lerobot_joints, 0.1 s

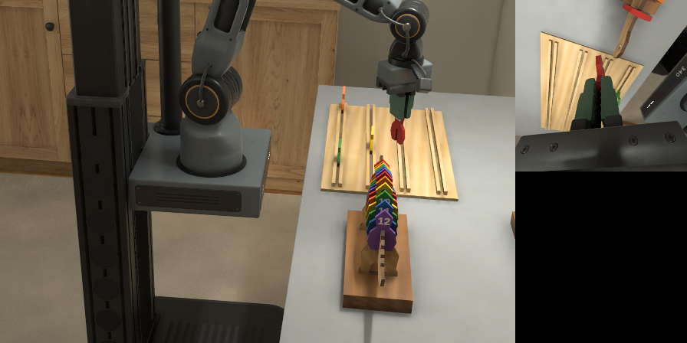R joints 12 9 104 1 67 50, 458 -81 224, 0 1 -100, -88 -47 -1, 6. Torso joints 397. Base. Camera 299 -1675 888, -7 89 -46, 100 9 2
{"j1.pos": 11.8, "j2.pos": 8.6, "j3.pos": 104.4, "j4.pos": 0.8, "j5.pos": 67.0, "j6.pos": 49.9, "grip.pos": 6, "t1.pos": 396.9, "forward.pos": 0.0, "left.pos": 0.0, "turn_left.pos": 0.0}

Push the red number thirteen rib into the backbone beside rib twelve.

{"j1.pos": 19.0, "j2.pos": 8.5, "j3.pos": 102.0, "j4.pos": 0.2, "j5.pos": 69.9, "j6.pos": 34.0, "grip.pos": 0, "t1.pos": 396.9, "forward.pos": 0.0, "left.pos": 0.0, "turn_left.pos": 0.0}
